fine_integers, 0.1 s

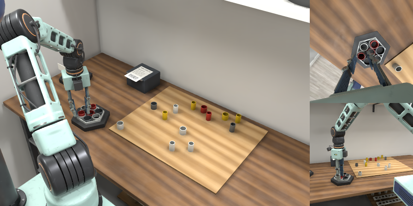R 371 397 62, 0 0 -100, 87 -49 0, 39. Base. Camera -261 -518 907, 61 51 -60, 65 -76 1
37120,39683,6182,27113,15864,31,3916,0,0,0

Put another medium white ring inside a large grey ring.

37281,39265,7182,27043,15983,31,3914,1,-8,-1
